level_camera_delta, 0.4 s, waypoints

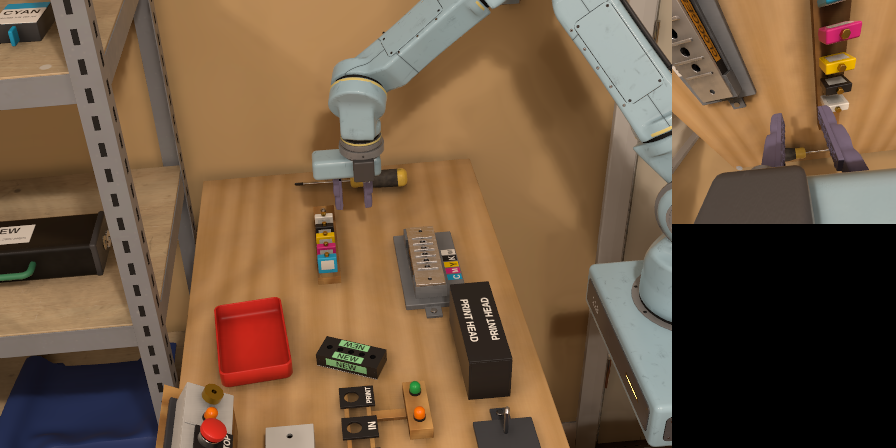R -7 808 1226, -1 100 0, -100 0 -5, 34. Base. Camera 1755, -4 57 82, 100 7 0

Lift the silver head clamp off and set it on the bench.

R617512413499500499525
